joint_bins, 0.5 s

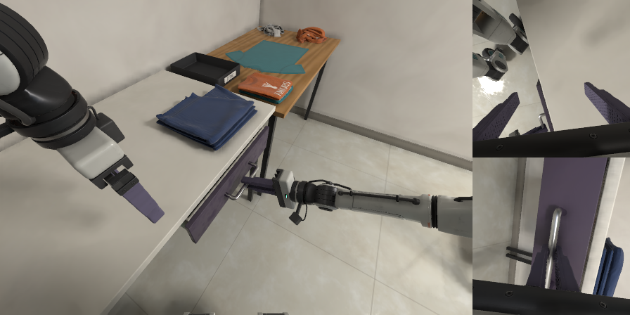R joints 57 42 -102 85 33 15 -61, 519 -37 729, 43 82 -37, 19 31 93, 14. L joints 97 57 -79 132 -78 97 39, 334 196 968, 6 -4 -100, 61 80 0, 128. Torso joints 316. Base. Head 0 49. Camera 147 -1 1283, 66 0 -75, 0 -100 0

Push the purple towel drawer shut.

128 125 128 126 128 127 129 2 128 128 128 128 128 128 128 255 128 128 128 128 128 128
